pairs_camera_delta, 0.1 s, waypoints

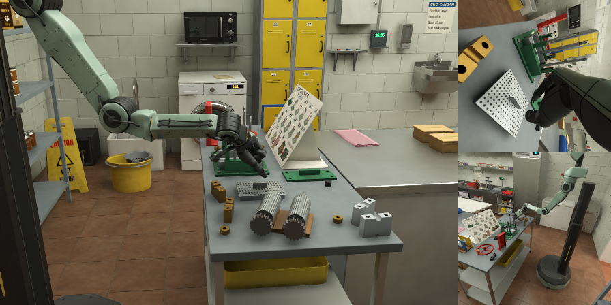R 110 60 1396, 60 73 33, -9 -34 94, 15, tips 19 32 149, 21 80 150, 7 52 90, -14 49 80. Base. Camera 1460, 0 -94 -33

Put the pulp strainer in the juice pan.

position x=+0 y=+4 z=+1 rotation rx=-0.2 ry=+0.3 rz=+0.0 grip=-1 thumb thumb_x=+0 thumb_y=+0 thumb_z=-1 index index_x=+0 index_y=+0 index_z=+0 middle middle_x=+0 middle_y=+0 middle_z=+1 ring ring_x=+0 ring_y=+0 ring_z=-1 | base forward=+0 left=+0 turn_left=+0.0
